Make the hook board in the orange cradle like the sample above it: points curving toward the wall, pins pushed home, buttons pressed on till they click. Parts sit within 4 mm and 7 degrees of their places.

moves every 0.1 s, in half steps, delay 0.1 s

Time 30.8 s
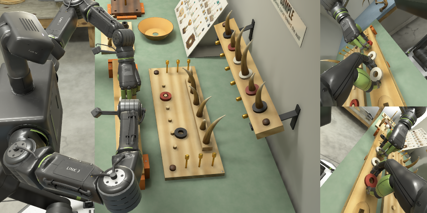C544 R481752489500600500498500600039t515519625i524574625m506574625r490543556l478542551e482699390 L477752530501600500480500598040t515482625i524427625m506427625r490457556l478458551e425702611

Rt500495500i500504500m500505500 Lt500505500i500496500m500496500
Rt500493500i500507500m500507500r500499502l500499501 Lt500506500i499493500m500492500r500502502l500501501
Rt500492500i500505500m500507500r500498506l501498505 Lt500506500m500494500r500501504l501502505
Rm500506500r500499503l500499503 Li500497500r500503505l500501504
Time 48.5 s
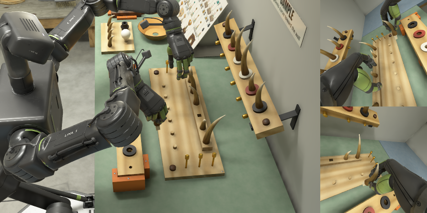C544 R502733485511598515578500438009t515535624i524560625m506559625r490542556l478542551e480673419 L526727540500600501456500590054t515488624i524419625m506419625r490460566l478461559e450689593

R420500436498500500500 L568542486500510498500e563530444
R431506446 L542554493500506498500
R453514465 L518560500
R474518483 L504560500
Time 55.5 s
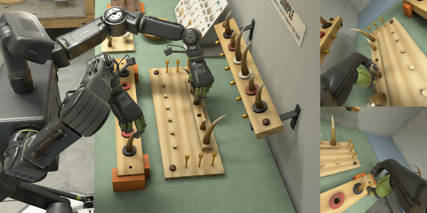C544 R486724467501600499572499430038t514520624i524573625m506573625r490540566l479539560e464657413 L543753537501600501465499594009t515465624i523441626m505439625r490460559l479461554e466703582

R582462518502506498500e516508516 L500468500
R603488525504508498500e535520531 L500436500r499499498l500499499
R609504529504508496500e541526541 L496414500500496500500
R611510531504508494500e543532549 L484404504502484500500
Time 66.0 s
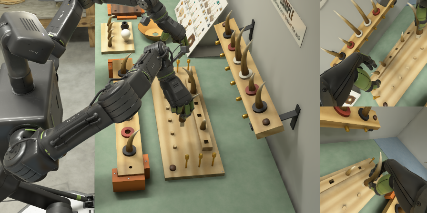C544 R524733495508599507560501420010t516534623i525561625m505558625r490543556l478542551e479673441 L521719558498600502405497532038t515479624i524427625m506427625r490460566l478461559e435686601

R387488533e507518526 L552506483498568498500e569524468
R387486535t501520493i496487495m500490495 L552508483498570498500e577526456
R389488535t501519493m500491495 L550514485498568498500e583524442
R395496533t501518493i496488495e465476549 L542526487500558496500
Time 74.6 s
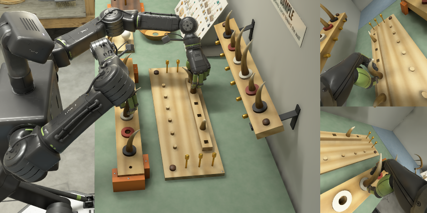C544 R479743509502600499562497422036t514521624i524572625m506571625r490542559l478540553e475676459 L541751553500600501463500593013t515468624i523440625m506440625r490460565l479461559e461707589

R498476496r500500504l500500503 L498502500t505466483i497520492m499519490r500500497
R500450492r500500502l500500502 Lr500500497l500500498
R502422488r500500502l500500502e481464478 Lt504468485i496518492m500518491r500500497l500500498
R500408486e463444477 Lt503472487i495517493m501516492r500500497l500500498
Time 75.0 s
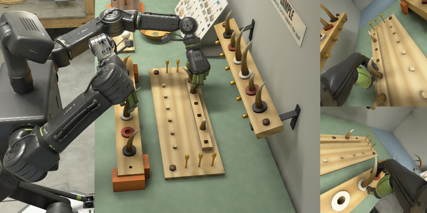C544 R479737508503600499562497422038t515520624i524574625m506573625r490541563l478539558e474673457 L541751553500600500462500593010t515465623i526441625m504441625r490460561l479460556e461708589

R500408486500498500500r500500502e459444477 Lt503475489i496515494m501514493l500499498
R514418488500488502500r500499501e463452473 Lt502476490m501513494r500499497l500499498
R532436487498474502500r500499501e479466467 Lt502478491i497515494m500512494l500499498
R556470489498458500500e509492458 Lt502479492i497514495l500499498
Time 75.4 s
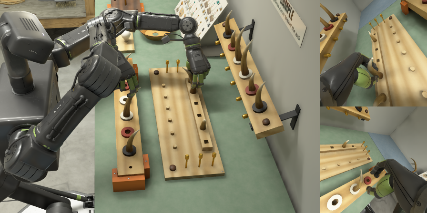C544 R480718506502600499565498424038t515520624i524574625m506573625r490541566l478539559e466662451 L541751553501600500462500593011t515466623i524440626m505440625r490460558l479460553e461708589

R574504492500444500500e539518449 L498500498t501480493r499499499
R582526494500438502500e555538443 L498486500i498513495m501511495l500499499
R582532494500436502500 L498468500r500498499
R580534494500436500500 L496444498500498500500
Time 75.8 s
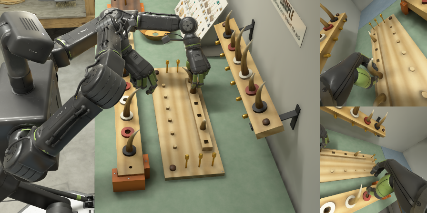C544 R495717504501600499589499455038t515520624i524574625m506573625r490540566l478539559e472664440 L541751553500600500463500593011t515466624i524440626m505440625r490459556l478458551e462707588

R578534494502436500500 L490428496500492500500
R578534494502434500500 L474434491502472500500t501481493i497512496
R580534494502434500500e535554441 L460452483502448500500t502482493i497511496e441460546
R582534496502436500500 L454470481500438500500t503482493e433460546
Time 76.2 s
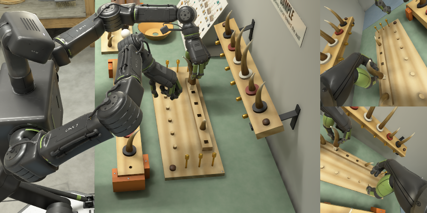C544 R514724503500600499600500502038t515520624i524574625m506573625r490540566l478539559e482675426 L539738552500600501453499588011t514466624i525441625m506440625r490457556l478458551e458701591

R582534496502436500500 L452482481498434500500e435464538
R582536494502436500500 L451490479498434502500t504481493i497512496
R584538494502436500500 L451490479500434502500t504479492i497512495m499512494
R578544494504440500500 L451490479500434500500i497513495
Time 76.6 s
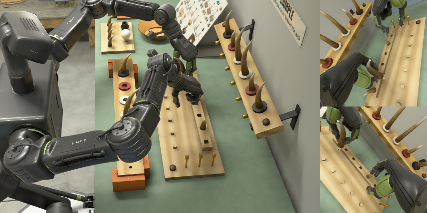C544 R532732502500600499587501548038t515520624i524574625m506573625r490540566l478539559e488688417 L528734549500600501417500556011t514466623i525441625m506440625r490457556l478458551e444693599

R568550494504448500500 L451492479500432500500
R542556497502466500500 L449492479500432502500t504478492e486456486
R518558500502484498500 L451492479500434502500e493452478
R504550500502494498500 L452492481500434500500e503454472
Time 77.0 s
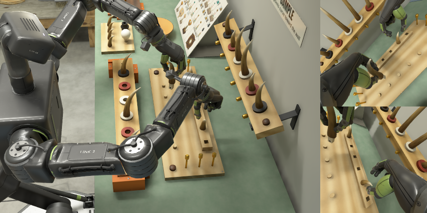C544 R546742501500600499564501577038t515520624i524574625m506573625r490540566l478539559e492702418 L518733545500600501400500509010t514466623i525441625m505440625r490457556l478458551e437685599

R498538498 L451492479500432502500e511454464
R498518498 L453492479500432502500t504479492i496513495e519452456
L453492479500432502500e521454449
L451490479500432502500t504480493e523454445
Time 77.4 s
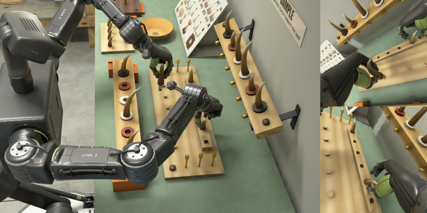C544 R547751502500600500562500579038t515520624i524574625m506573625r490540566l478539559e493707417 L508732541500600500408500460010t514466623i525441625m505440625r490457556l478458551e438675592

L451492479500434502500e523458443
L451492479500434502500e523462441
L451494479500432502500e523468441
L453492479500432502500e521470443
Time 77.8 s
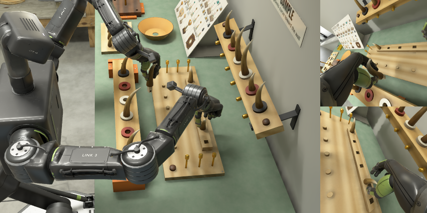C544 R547751502501600500562500579038t515520624i524574625m506573625r490540566l478539559e493707417 L498731538501600500439500421011t514466624i524441625m505441625r490457556l478458551e442666581

L451492479500434502500e517474446
L451494479500434504500e513480452
L451496479498434504500e509482454
L451500479498432502500e497470448
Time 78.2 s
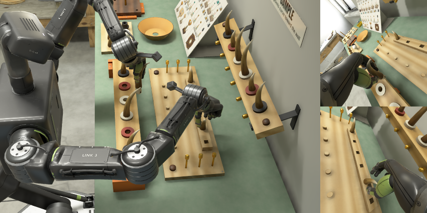C544 R547751501500600500562500579038t515520624i524574625m506573625r490540566l478539559e493707417 L488730534502600500485501401011t514466624i524441625m505441625r490457556l478458551e445660570

L454506481498436502500e495474452
L464514483498450502500
L476520489498466502500
L488514496500482502500
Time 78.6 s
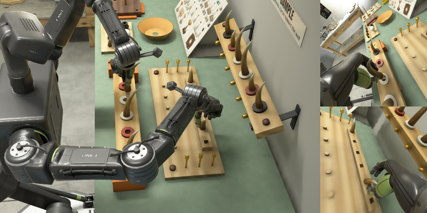C544 R547751501501600500562499579038t515520624i524574625m506573625r490540566l478539559e493707417 L479731530502600500529499404011t514466624i524441625m505441625r490457556l478458551e444655561

hold
L498498498
hold
hold
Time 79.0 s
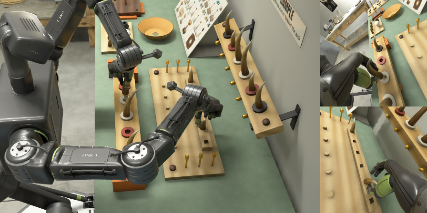C544 R547751502500600500562500579038t515520624i524574625m506573625r490540566l478539559e493707417 L477733530501600500537500407011t514466624i524441625m505441625r490457556l478458551e445655560

R496504500498500500500 L498498498500496502500
R496510500496502500500 L498498498502490504500
R496514500 L498500500504488504500
R498512500 L498500500504488504500e506498484
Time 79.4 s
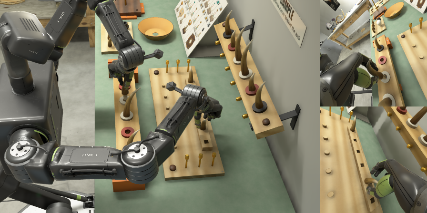C544 R547753501500600498563501578038t515520624i524574625m506573625r490540566l478539559e493707418 L477733530499600501541501409011t514466624i524441625m505441625r490457556l478458551e446656559

R498506498 L498500500
L498500500500498502500
R498498500 L498504500
L498506500e502500492
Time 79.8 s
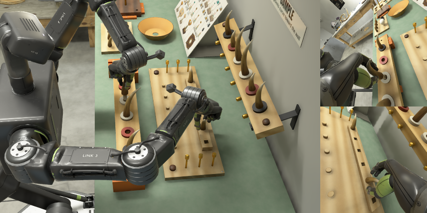C544 R547754501500600498563501578038t515520624i524574625m506573625r490540566l478539559e493708417 L477734530497600502545503411011t514466624i524441625m505441625r490457556l478458551e447655557

L498508500e500498490
L498508498e502498494
hold
hold
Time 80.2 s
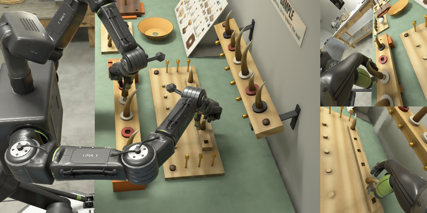C544 R547754502500600498563501578038t515520624i524574625m506573625r490540566l478539559e493708418 L477736530497600502545503411011t514466624i524441625m505441625r490457556l478458551e447655556

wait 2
L498498500
L498498502
R498498500
hold
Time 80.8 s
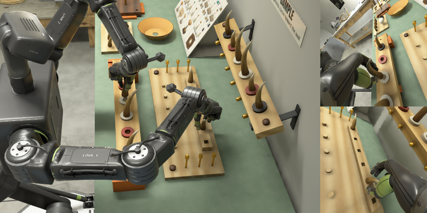C544 R547754502500600498563501578038t515520624i524574625m506573625r490540566l478539559e493708418 L477736530497600502545503411011t514466624i524441625m505441625r490457556l478458551e447655556

hold
L498500500
L498504500500500498500
L498506500
L498508500e500498492
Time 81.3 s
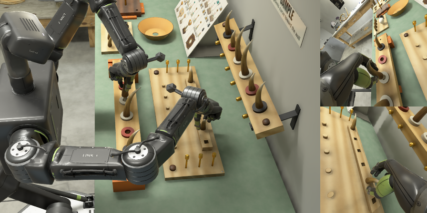C544 R547754502500600498563501578038t515520624i524574625m506573625r490540566l478539559e493708418 L477737530497600502545503411011t514466624i524441625m505441625r490457556l478458551e447655556

L498508500t503481493m501510495e502498488
L496508498e504500492
L496506500e504502494
L498502500
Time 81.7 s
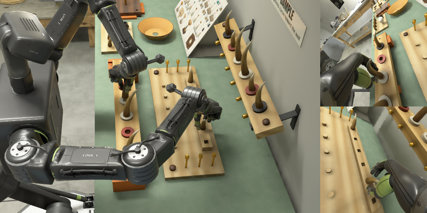C544 R547754502500600498563501578038t515520624i524574625m506573625r490540566l478539559e493708418 L477739530497600502545503411011t514467624i524441625m506441625r490457556l478458551e448655554

hold
hold
L500504500500498500500
L500512500e508502490
R498498500 L498516500e506500488
